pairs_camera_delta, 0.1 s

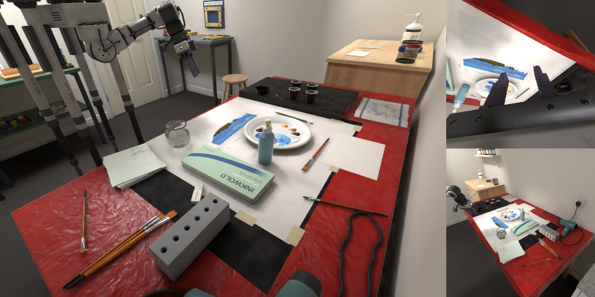R -112 -311 876, 39 80 45, 1 -50 87, 46. Base. Camera 417, -4 -82 -56

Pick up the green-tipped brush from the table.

position x=+13 y=+37 z=-57 rotation rx=+0.5 ry=+3.8 rz=-3.0
